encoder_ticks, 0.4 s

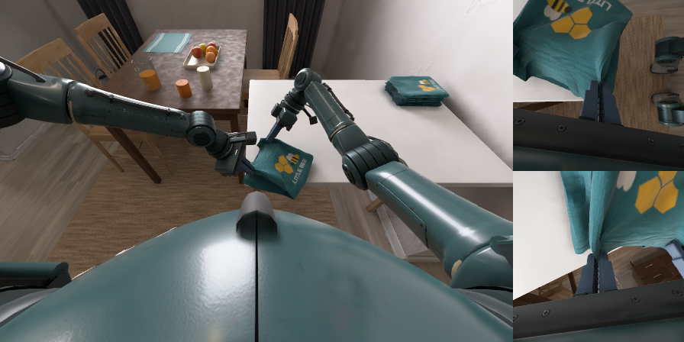R joints 59 2 -29 43 58 -100 -61, 567 -48 843, -22 48 -85, -96 4 27, 4. L joints 96 32 -120 108 88 -33 -32, 425 21 844, 10 -49 -87, -94 23 -24, 4. Torso joints 371. Base. Head 0 54. Camera 102 0 1288, 58 0 -81, 0 -100 0
2715,2073,1721,2539,2708,913,1354,4,3138,2408,681,3282,3049,1675,1682,4,371,0,0,2048,2048,2666

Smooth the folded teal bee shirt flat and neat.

2730,2046,1713,2460,2697,958,1317,4,3108,2414,672,3260,3040,1691,1656,4,371,0,0,2048,2049,2666
